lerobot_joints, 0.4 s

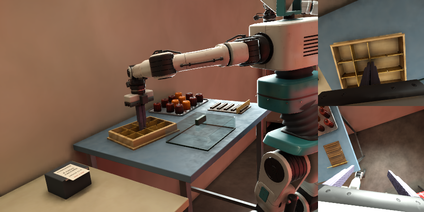R joints 120 54 -101 98 -71 100 -136, 447 -288 256, 0 0 -100, 0 -100 0, 128. L joints 83 81 -94 88 -91 79 21, 412 527 34, 0 0 -100, 24 -97 0, 1. Torso joints 385. Base. Camera -806 1012 508, 87 -41 -28, -45 -89 -10
{"right_j1.pos": 119.9, "right_j2.pos": 54.0, "right_j3.pos": -101.3, "right_j4.pos": 98.4, "right_j5.pos": -70.8, "right_j6.pos": 100.3, "right_j7.pos": -135.5, "right_grip.pos": 100, "left_j1.pos": 83.2, "left_j2.pos": 80.9, "left_j3.pos": -94.2, "left_j4.pos": 88.0, "left_j5.pos": -90.8, "left_j6.pos": 79.4, "left_j7.pos": 21.0, "left_grip.pos": 1, "t1.pos": 384.6, "forward.pos": 0.0, "left.pos": 0.0, "turn_left.pos": 0.0}

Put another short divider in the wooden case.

{"right_j1.pos": 119.9, "right_j2.pos": 53.9, "right_j3.pos": -101.3, "right_j4.pos": 98.3, "right_j5.pos": -70.8, "right_j6.pos": 100.4, "right_j7.pos": -135.5, "right_grip.pos": 100, "left_j1.pos": 83.1, "left_j2.pos": 80.9, "left_j3.pos": -94.2, "left_j4.pos": 88.0, "left_j5.pos": -90.9, "left_j6.pos": 79.1, "left_j7.pos": 21.0, "left_grip.pos": 16, "t1.pos": 384.6, "forward.pos": -0.2, "left.pos": 0.1, "turn_left.pos": 0.0}
